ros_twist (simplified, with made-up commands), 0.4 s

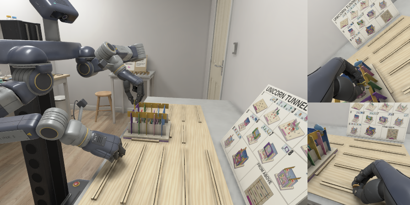R 401 -265 838, 7 57 -82, 100 -4 5, 0, tips 15 39 124, 24 52 125, 6 52 125, -10 43 56, -22 42 51. L 427 -78 972, 6 0 -100, -100 3 -6, 0, tips 14 -40 124, 23 -53 125, 7 -52 125, -10 -43 55, -22 -42 50. Base. Camera 605 -808 1197, -13 95 -29, 99 14 1

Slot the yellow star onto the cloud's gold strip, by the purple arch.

right_twist: {linear: {x: 0.000, y: 0.000, z: 0.000}, angular: {x: 0.00, y: 0.00, z: 0.00}}
right_gripper: {position: 0.000}
right_thumb: {thumb_x: 0.000, thumb_y: 0.000, thumb_z: 0.000}
right_index: {index_x: 0.000, index_y: 0.000, index_z: 0.000}
right_middle: {middle_x: 0.000, middle_y: 0.000, middle_z: 0.000}
right_ring: {ring_x: 0.000, ring_y: 0.000, ring_z: 0.000}
right_little: {little_x: 0.000, little_y: 0.000, little_z: 0.000}
left_twist: {linear: {x: 0.003, y: -0.002, z: -0.015}, angular: {x: 0.02, y: -0.01, z: -0.06}}
left_gripper: {position: 0.000}
left_thumb: {thumb_x: 0.000, thumb_y: 0.000, thumb_z: 0.000}
left_index: {index_x: 0.000, index_y: 0.000, index_z: 0.000}
left_middle: {middle_x: 0.000, middle_y: 0.000, middle_z: 0.000}
left_ring: {ring_x: 0.000, ring_y: 0.000, ring_z: 0.000}
left_little: {little_x: 0.000, little_y: 0.000, little_z: 0.000}
cmd_vel: {linear: {x: 0.000, y: 0.000}, angular: {z: 0.000}}
